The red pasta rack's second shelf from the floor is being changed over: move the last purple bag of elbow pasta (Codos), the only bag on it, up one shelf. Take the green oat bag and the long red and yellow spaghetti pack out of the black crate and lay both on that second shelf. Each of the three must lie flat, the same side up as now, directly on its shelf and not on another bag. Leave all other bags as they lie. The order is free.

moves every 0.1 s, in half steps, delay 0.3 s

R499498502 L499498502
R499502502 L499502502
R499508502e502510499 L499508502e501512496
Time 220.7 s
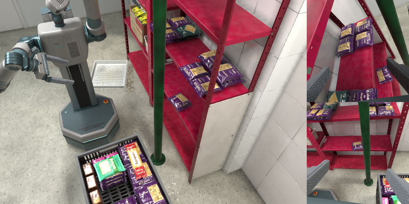C547 R390706496567560543537523410128e287721495 L492676639562561451422543455128e407637600

R499520502e502522499 L499520502e501524496
R499532502e504534501 L499532502e501538496
R499542502e504546501 L499542502e501548496
R499552502e502554499 L499552502e501554496
R499562502e499562498 L499562502e502556493
R499562502e499562498 L499564502e502556493
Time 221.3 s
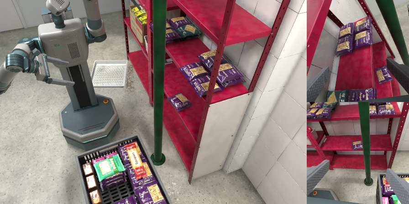C547 R390710496567560543537523410128e287724495 L492679639562561451422543455128e407640600

R499558502e502558499 L499558502e502556493
R499552502e502554499 L499554502e501556496
R499550502e502554499 L499552502e501556496
R499552502e502554499 L499552502e501556496
R499550502e504552501 L499550502e499556496
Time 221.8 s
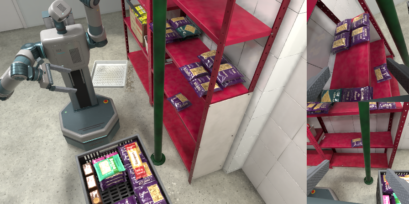C547 R390722496567560543537523410128e287737495 L492692639562561451422543455128e407651600

R501550502e504554501 L499550502e501556496
R501552502e504554499 L499552502e501556496
R499550502e502554499 L499550502e501556496
R499552502e502554499 L499552502e501556496
R499550502e502554499 L499552502e501556496
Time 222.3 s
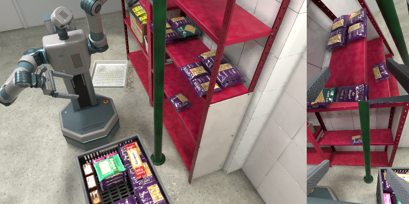C547 R390734496567560543537523410128e287748495 L492704639562561451422543455128e407663600

R499550502e502554499 L499552502e501556496
R499550502e502554499 L499550502e501556496
R499552502e502554499 L499552502e501556496
R499552502e502554499 L499552502e501556496
R499554502e502556499 L499554502e501556496
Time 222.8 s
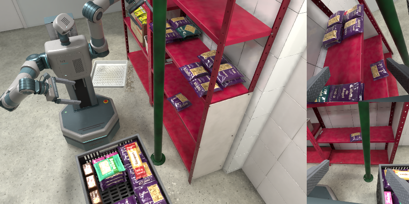C547 R390745496567560543537523410128e287760495 L491715639562561451422543455128e407675600

R499552502e504554499 L500552500e501556496
R501550502e504554499 L500552500e501556496
R501546502e504550501 L499548502e499554496
R499538502e506544500 L499540502e497554497
R499528502e504534501 L499528502e497542497
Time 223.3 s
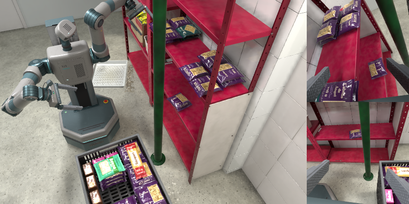C547 R390757496567560543537523410128e287771495 L492727639562561451422543455128e407686600

Le499526496
hold
R499500502
hold
hold
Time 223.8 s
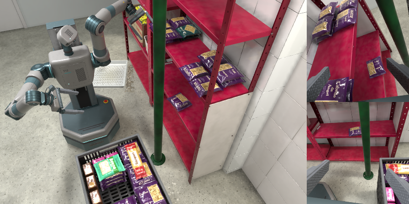C547 R390765496567560543537523410128e287780495 L492735639562561451422543455128e407696600

R498478501 L497524488499500502500
R499452502 L494550473495500505500
R501422502 L493582454493498510500
R501410502 L494602443491496513500
R501414502 L500614440492494515500
R499428502 L508620442492494517500
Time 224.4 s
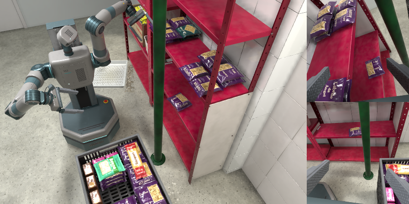C547 R390762496567560543537523410128e288778496 L491738637562561450422542454128e407697599

R499454502 L519622449493492519500
L529624456493490519500
L537624461495486518500
L542622465494484516500
L548620470494484514500
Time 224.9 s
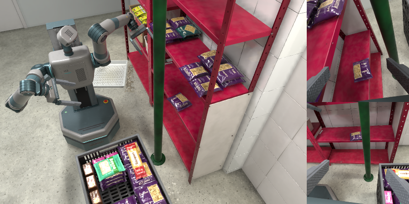C547 R390746496567560543537523410128e293765499 L492762625557564449420530449128e413704587

L553620475493486512500
L556618478495486512500e583568468
L559618481494488510500
L564614482494492508500
L567614485494494508500
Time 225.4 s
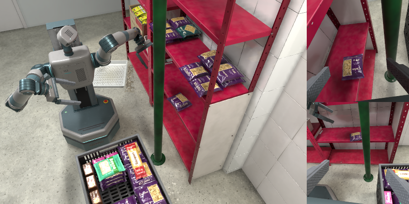C547 R390745496567560543537523410128e294764499 L502789617554569451423518439128e431717578

L571610486496498507500e589574500
L573608488496500507500e587574507
L575606487495504505500e587574515
L578604489495506505500e586576519
L582602489498508507500e581576523
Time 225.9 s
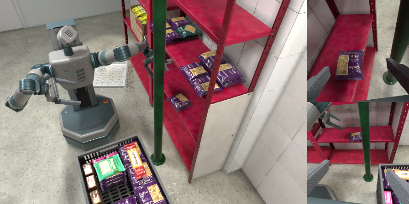C547 R390745496567560543537523410128e293764499 L516814612552571452425510434128e450732575

L584600489498510507500
L584598489498512507500
L582594489500512506500
L573580492500512506500
L558560492499510504500
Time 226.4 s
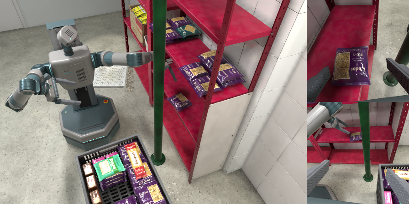C547 R390745496567560543537523410128e293764499 L533838610545573448422504438128e469747579

L534534497
hold
hold
L500496500
hold
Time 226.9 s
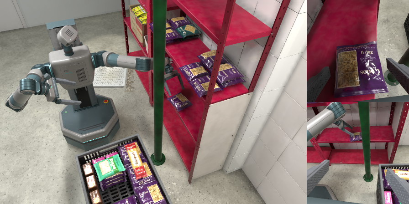C547 R391745496567560543537523410128e293764499 L548854608537574444417499444128e481761586

hold
hold
hold
R495496504 L498494501
hold
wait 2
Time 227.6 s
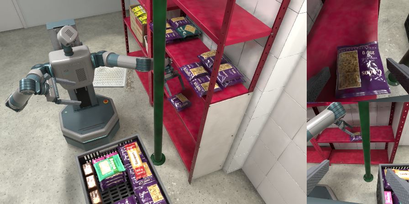C547 R390745496567560543537523410128e293764499 L548855608537574444417500444128e481762586

hold
L507518488502500501500e498510492
L517540472505502503500e498526484
L525560462507502504500e501544481
L527568461507502502500e500550477
L519568470507500502500e504552484
